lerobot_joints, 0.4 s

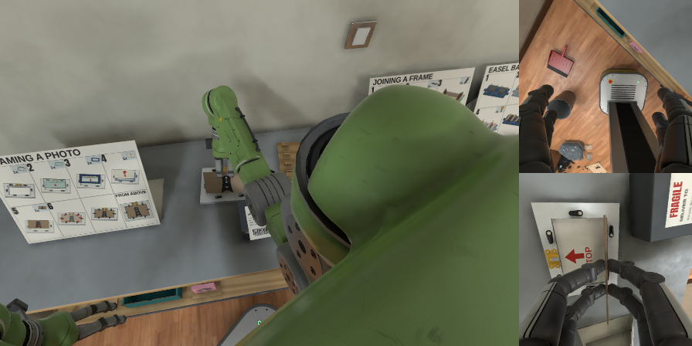R joints 23 2 59 41 127 148 -37, 488 -342 119, -13 18 -98, -71 67 21, 0, tips 18 -6 147, 18 8 147, -18 8 146, -18 -5 146. L joints -4 -59 92 84 107 163 -159, 346 176 205, 0 0 -100, 0 -100 0, 126, tips 18 74 147, 18 -74 147, -18 -74 147, -18 74 147. Torso joints 768. Base. Head -48 55. Camera 81 -55 804, 38 -43 -82, -75 -67 0
{"right_j1.pos": 23.3, "right_j2.pos": 2.1, "right_j3.pos": 59.1, "right_j4.pos": 40.8, "right_j5.pos": 127.4, "right_j6.pos": 147.6, "right_j7.pos": -37.2, "right_grip.pos": 0, "right_thumb_x.pos": 18.4, "right_thumb_y.pos": -5.6, "right_thumb_z.pos": 146.6, "right_index_x.pos": 18.4, "right_index_y.pos": 8.0, "right_index_z.pos": 146.6, "right_middle_x.pos": -18.4, "right_middle_y.pos": 8.2, "right_middle_z.pos": 146.0, "right_ring_x.pos": -18.4, "right_ring_y.pos": -5.5, "right_ring_z.pos": 146.2, "left_j1.pos": -4.5, "left_j2.pos": -58.8, "left_j3.pos": 92.2, "left_j4.pos": 84.5, "left_j5.pos": 106.6, "left_j6.pos": 163.1, "left_j7.pos": -158.9, "left_grip.pos": 100, "left_thumb_x.pos": 18.4, "left_thumb_y.pos": 74.0, "left_thumb_z.pos": 146.6, "left_index_x.pos": 18.4, "left_index_y.pos": -74.1, "left_index_z.pos": 146.5, "left_middle_x.pos": -18.4, "left_middle_y.pos": -74.1, "left_middle_z.pos": 146.5, "left_ring_x.pos": -18.4, "left_ring_y.pos": 74.1, "left_ring_z.pos": 146.5, "t1.pos": 768.3, "forward.pos": 0.0, "left.pos": 0.0, "turn_left.pos": 0.0, "pan.pos": -48.2, "tilt.pos": 54.8}

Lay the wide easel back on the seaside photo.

{"right_j1.pos": 23.3, "right_j2.pos": 2.3, "right_j3.pos": 58.4, "right_j4.pos": 40.6, "right_j5.pos": 127.1, "right_j6.pos": 147.1, "right_j7.pos": -37.0, "right_grip.pos": 0, "right_thumb_x.pos": 18.4, "right_thumb_y.pos": 3.7, "right_thumb_z.pos": 142.0, "right_index_x.pos": 18.4, "right_index_y.pos": -6.0, "right_index_z.pos": 139.7, "right_middle_x.pos": -18.4, "right_middle_y.pos": -4.1, "right_middle_z.pos": 140.3, "right_ring_x.pos": -18.4, "right_ring_y.pos": 7.0, "right_ring_z.pos": 139.8, "left_j1.pos": -4.5, "left_j2.pos": -58.8, "left_j3.pos": 92.2, "left_j4.pos": 84.5, "left_j5.pos": 106.6, "left_j6.pos": 163.1, "left_j7.pos": -158.9, "left_grip.pos": 100, "left_thumb_x.pos": 18.4, "left_thumb_y.pos": 74.0, "left_thumb_z.pos": 146.6, "left_index_x.pos": 18.4, "left_index_y.pos": -74.1, "left_index_z.pos": 146.5, "left_middle_x.pos": -18.4, "left_middle_y.pos": -74.1, "left_middle_z.pos": 146.5, "left_ring_x.pos": -18.4, "left_ring_y.pos": 74.1, "left_ring_z.pos": 146.5, "t1.pos": 768.3, "forward.pos": -0.1, "left.pos": -0.1, "turn_left.pos": 0.0, "pan.pos": -48.1, "tilt.pos": 54.8}
